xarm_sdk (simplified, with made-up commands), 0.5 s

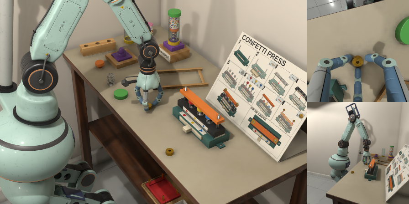R 334 -93 800, -1 0 -100, 66 75 -1, 39, tips 0 -27 146, 24 14 146, -24 14 146. Camera -411 -1371 1895, 42 69 -59, 86 -52 0
arm.set_servo_cartesian([334.4, -93.3, 799.8, -179.6, -0.3, 138.6])
arm.set_gripper_position(231)
arm.move_thumb(0.0, -26.6, 146.4)
arm.move_index(24.0, 14.2, 146.3)
arm.move_middle(-23.8, 13.7, 146.3)

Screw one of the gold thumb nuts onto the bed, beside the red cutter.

arm.set_servo_cartesian([334.9, -93.4, 796.9, -179.7, -0.2, 138.6])
arm.set_gripper_position(129)
arm.move_thumb(0.0, -16.8, 146.5)
arm.move_index(16.6, 9.4, 146.3)
arm.move_middle(-16.3, 9.9, 146.3)
